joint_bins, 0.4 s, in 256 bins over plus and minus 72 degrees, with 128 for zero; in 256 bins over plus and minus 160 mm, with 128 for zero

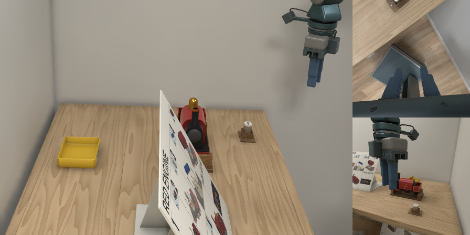R joints 68 17 -11 115 4 49 -33, 154 -421 1011, 0 0 -100, -74 -67 0, 31. Torso joints 531. Camera 975 747 1499, -33 -85 -40, -94 34 5

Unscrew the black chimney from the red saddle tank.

102 136 118 117 135 133 216 71 128
